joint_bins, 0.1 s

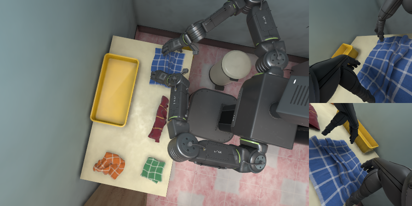R joints 83 69 -89 120 65 -55 34, 497 -225 56, 0 0 -100, 91 42 0, 81, tips 13 -11 103, 18 89 104, 3 90 105, -11 90 102, -24 88 86. L joints 109 9 -117 100 64 -55 88, 519 -70 56, 0 0 -100, -96 29 0, 81, tips 13 10 103, 18 -89 104, 3 -90 105, -11 -90 102, -23 -86 87. Torso joints 587. Base. Camera 499 146 995, 2 -7 -100, -96 -27 0

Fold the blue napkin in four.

129 129 127 127 140 131 108 253 128 128 128 128 128 128 128 128 128 128 128 128 128 128 128 127 130 129 125 132 137 112 255 128 128 128 128 128 128 128 128 128 128 128 128 128 128 128 128 128 128 128
